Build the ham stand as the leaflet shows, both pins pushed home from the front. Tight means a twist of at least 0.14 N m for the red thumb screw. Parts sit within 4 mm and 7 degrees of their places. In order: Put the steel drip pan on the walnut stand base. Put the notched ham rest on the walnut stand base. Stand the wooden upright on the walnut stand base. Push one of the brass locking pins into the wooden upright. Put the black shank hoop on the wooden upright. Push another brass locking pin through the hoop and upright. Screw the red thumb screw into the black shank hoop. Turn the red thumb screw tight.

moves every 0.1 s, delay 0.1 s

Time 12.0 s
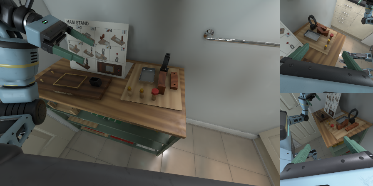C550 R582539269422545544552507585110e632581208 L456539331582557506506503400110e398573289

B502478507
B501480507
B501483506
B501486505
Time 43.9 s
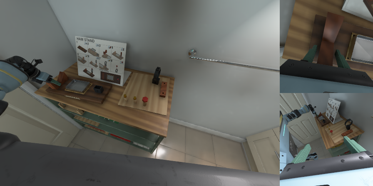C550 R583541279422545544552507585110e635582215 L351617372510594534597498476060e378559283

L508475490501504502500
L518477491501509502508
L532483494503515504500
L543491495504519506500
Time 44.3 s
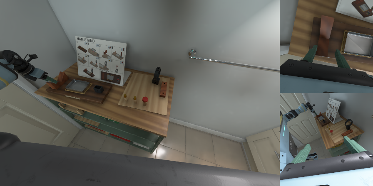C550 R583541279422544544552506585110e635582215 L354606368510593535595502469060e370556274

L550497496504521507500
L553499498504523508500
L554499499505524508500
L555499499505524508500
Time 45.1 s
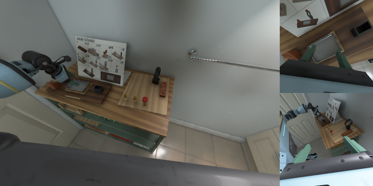C550 R583541279422545544552506585110e635582215 L400603365512590542552530420068e367557269

L554499498505522510500
L554499498505522510500
L554500498505522510500
L554502498505522510500
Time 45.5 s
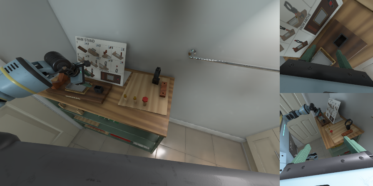C550 R583541279422545544552506585110e635582215 L426603363512588545512544411068e374561278

L553503498505522511500
L554504498505522511500
L554506498505522511500e526504523
L553507498505521511500e529503523
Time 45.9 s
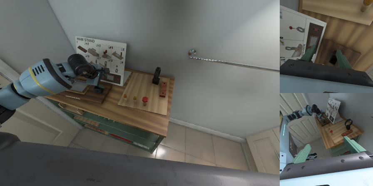C550 R583541279422545544552506585110e635582215 L450605362513587548474550417068e385564288

L553507498506521511500e531504522
L554507498506522512500
L554508497506521512500
L553506498506520512500
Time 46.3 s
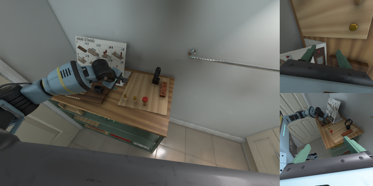C550 R583541279422545544552506585110e635582215 L474608361514585551440548436068e400565298

L553508498505521512500
L553507498506521512500
L553507497506521513500
L553507498506520513500
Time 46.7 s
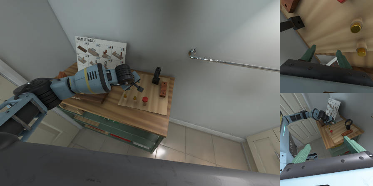C550 R583541279422545544552506585110e635582215 L495611360515583554418541459068e414565303

L553507498506520513500
L553507497506521513500
L554506498506520513500
L553507498506519513500
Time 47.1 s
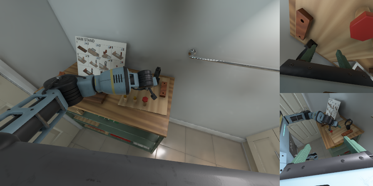C550 R583541279422545544552506585110e635582215 L521614359516581557403522495068e442563307

L547506498505518512500
L539504498504515510500
L528503498503510507500
L518502499503507504500
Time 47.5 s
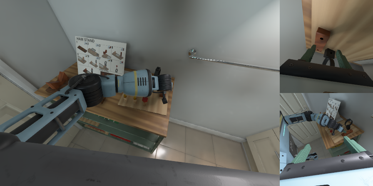C550 R583541279422545544552506585110e635582215 L539617358516579559402506519068e457561305

L508501500
hold
L500500500500500500500
hold
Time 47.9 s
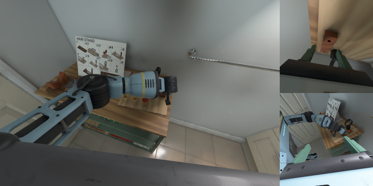C550 R583541279422545544552506585110e635582215 L544617357517578560403502525068e462561304

hold
L500503501
L500507503499501500500
L501513506
L502516508
L503515508
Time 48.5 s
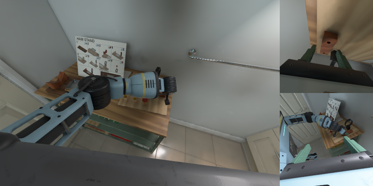C550 R583541279422545544552506585110e635582215 L545622359517579559403502526068e464563302

L502511508
L501507505
L501504503
hold
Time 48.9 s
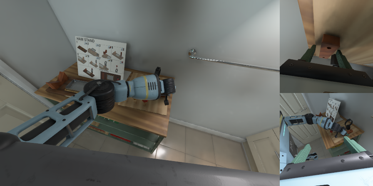C550 R583541279422545544552506585110e635582215 L545626362517579559403502526068e466565301

hold
L500500500499500500460
L500500500499500500460
L500500500500500500460
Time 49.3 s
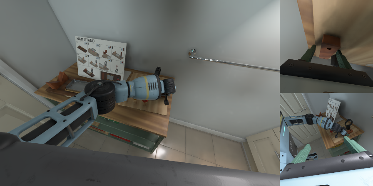C550 R583541279422545544552506585110e635582215 L545626362517579558403502526059e467565301

L500500500500500500460
L500500500500500500460
hold
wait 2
L500495500
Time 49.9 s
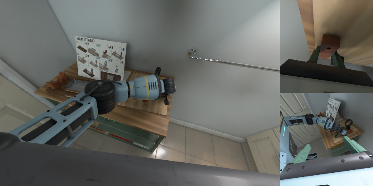C550 R583541279422545544552506585110e635582215 L546626362517579558403502526039e467565300

L499489499
L496480497500499499500
L494472494500497498500
L491462491500495497500
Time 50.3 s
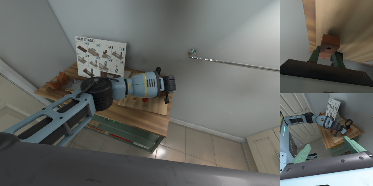C550 R583541279422544544552507585110e635582215 L544620361517579559403503525039e464563302

L487458487499494496500
L484456485499493495500
L482458483499492493500e473486508
L477465481498489491500
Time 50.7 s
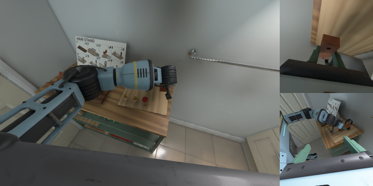C550 R583541279422544544552506585110e635582215 L538601355517578560402510515039e455554307

L471474480498486489500
L465483479498483486500
L460491478497479483500
L456497479497476481500
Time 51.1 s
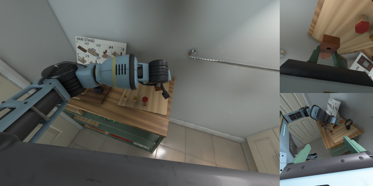C550 R583541279422544544552507585110e635582215 L522590345518577562406532488039e435554309

L453499480497475480500
L451500482496474478500
L451500485496473476500
L450499488496472475500
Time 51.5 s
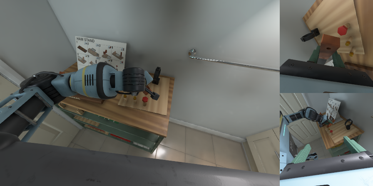C550 R583541279422544544552507585110e635582215 L504590338519574564428555458039e420560306

L449499491496471475500e454523475
L449499494496471474500
L449500496496471473500
L449499499496471472500
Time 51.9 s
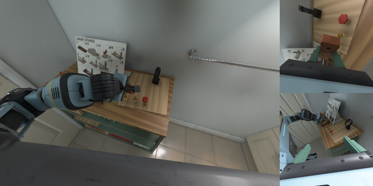C550 R583541279422544544552507585110e635582215 L478589335519571568486570430039e394571292

L450498502496471471500
L450498506496471470500
L451498509496471469500
L452498514495471469500
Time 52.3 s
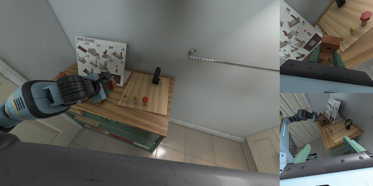C550 R583541279422544544552507585110e635582215 L459588337520567571541561432039e379573278

L454499519495472470500
L459500525496474471500
L464502529497476472500e487492481
L470504530497479476500
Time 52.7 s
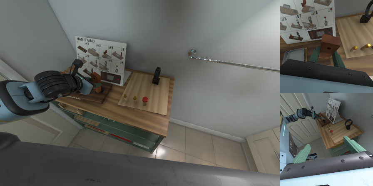C550 R583541279422544544552506585110e635582215 L438588348520563575589521458039e366568262

L478505529497484481500
L487505522498489487500
L493504514500494493500
L497502507500497497500
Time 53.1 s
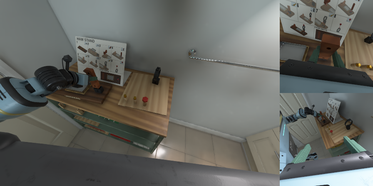C550 R583541279422545544552507585110e635582215 L431590357520561576597500474039e366570261

hold
hold
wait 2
L500502500
L500504501501500500500
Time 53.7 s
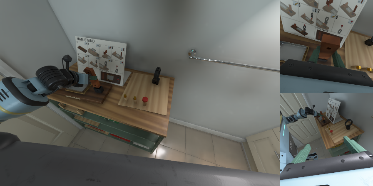C550 R583541279422545544552506585110e635582215 L431591358520561576597499476039e367571262

L500506501
L500508501
L500510501
L500512500
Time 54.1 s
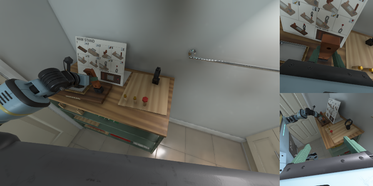C550 R583541279422545544552506585110e635582215 L431593359520561577597499476039e367572262

L500515500
L500516500
L500515500
L500512500
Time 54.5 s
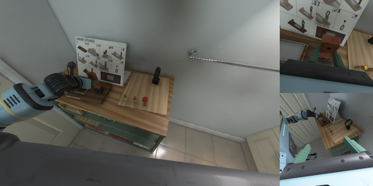C550 R583541279422545544552506585110e635582215 L431600359520561577597499476039e368575260

L500509500
L500505500
L500502500
hold
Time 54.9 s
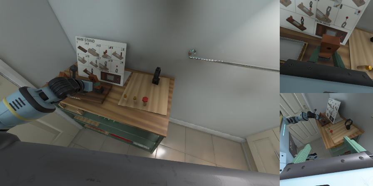C550 R583541279422545544552506585110e635582215 L431603359520560577597499476039e368576260

hold
L500502500500500500521
hold
hold
hold
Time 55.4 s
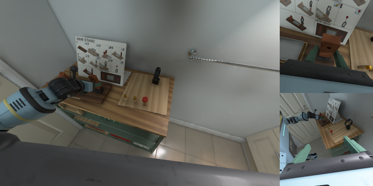C550 R583541279422545544552507585110e635582215 L431604359520560577597499476059e368576260

hold
hold
L499497497
L499494492
L498489486499499498500
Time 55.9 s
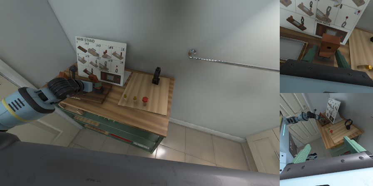C550 R583541279422545544552507585110e635582215 L431603358520560577597499476060e368576259

L498485482497498495485
L503482479493495490500e490482494
L509481478489492484500
L515483480485488477500
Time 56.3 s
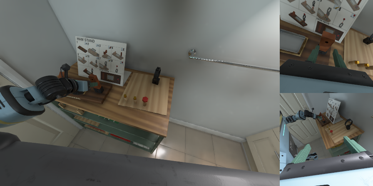C550 R583541279422545544552506585110e635582215 L431596350523563574597486482045e364570256

L520486484481485472500
L523491487478483471500
L525496490477482472500
L526500492476482474500
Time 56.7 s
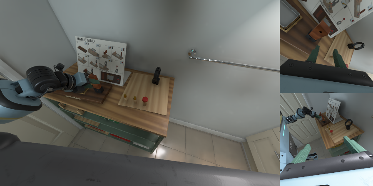C550 R583541279422545544552506585110e635582215 L440591343536571560583447514045e365571258

L526502492474481476500e516516518
L526504494473480477500e518515518
L526507495472480479500
L527509496471480481500
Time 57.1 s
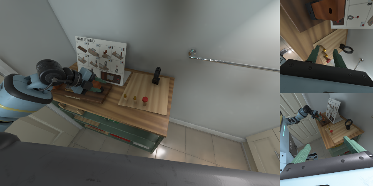C550 R583541279422545544552506585110e635582215 L453592339550577540545438564045e375580268

L527512497470479483500
L528516499469479485500
L528519501469480486500
L525520503472482489500
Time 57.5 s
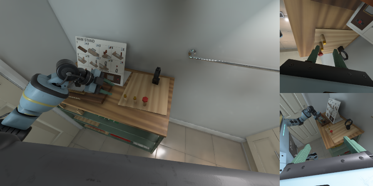C550 R583541279422545544552506585110e635582215 L465599339560578519508470595045e386588275

L522520504475484492500
L516516504482489494500
L510510503489493496500
L504505501495496499500
